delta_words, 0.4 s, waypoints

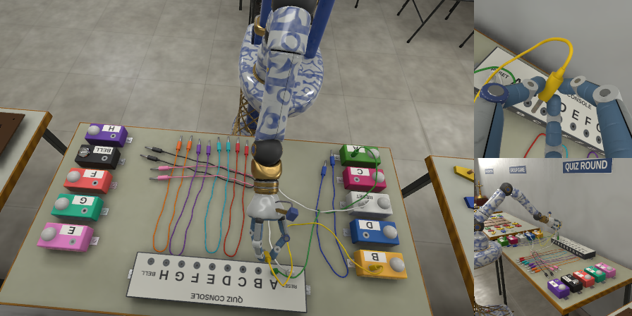R 88 649 101, 0 50 -87, -100 -2 0, 14, tips 0 -18 146, 12 8 145, -11 8 145. Base. Camera 844, 3 87 49, 100 -3 0

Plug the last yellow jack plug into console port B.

R left 3 down 44 near 16 tipnear 16 ccw 3 tipright 1 close 14t500515492i484489489m515488490 B500500500
